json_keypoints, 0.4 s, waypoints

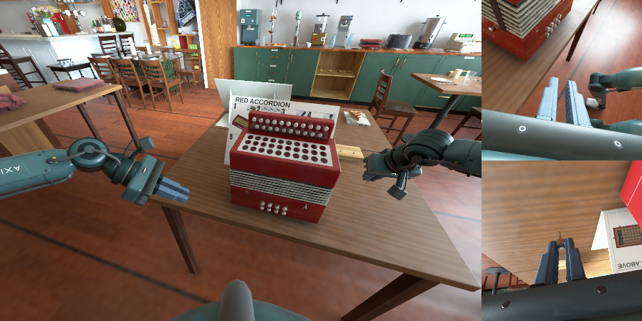R 521 -415 129, 49 -10 -87, 20 98 0, 11. L 424 141 167, 4 -77 -63, -100 -5 0, 12. Base. Head -1 38. Camera 115 -2 519, 79 -1 -62, -2 -100 0
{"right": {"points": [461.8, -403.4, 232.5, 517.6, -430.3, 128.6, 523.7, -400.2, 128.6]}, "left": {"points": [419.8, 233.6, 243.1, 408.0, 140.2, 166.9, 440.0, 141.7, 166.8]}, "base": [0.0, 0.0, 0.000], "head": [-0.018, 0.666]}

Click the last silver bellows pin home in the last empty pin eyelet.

{"right": {"points": [363.0, -316.0, 262.5, 394.0, -342.6, 149.2, 404.7, -325.7, 149.9]}, "left": {"points": [428.1, 114.8, 329.0, 445.2, 36.9, 237.9, 474.4, 50.0, 237.9]}, "base": [0.2, -0.2, 0.000]}
